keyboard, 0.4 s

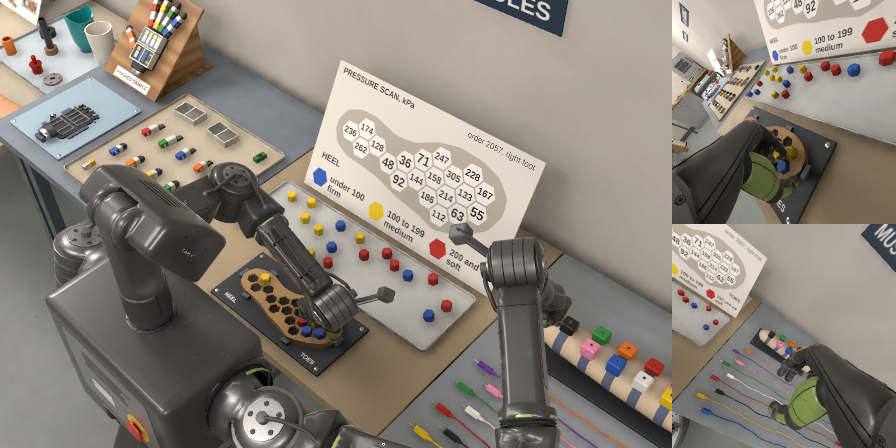R 229 1014 768, -15 98 -11, 70 18 69, 38, tips 15 21 124, 24 73 125, 6 73 125, -10 40 66, -21 39 59. L -66 1324 1013, -1 100 0, 29 0 -96, 19, tips 15 -23 125, 15 -70 125, 6 -44 74, -10 -40 66, -21 -39 59. Base. Camera 1373, -3 71 70, 100 4 0

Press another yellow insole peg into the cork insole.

R> s1 x1 L> a1 f11 w1 index 0 1 0
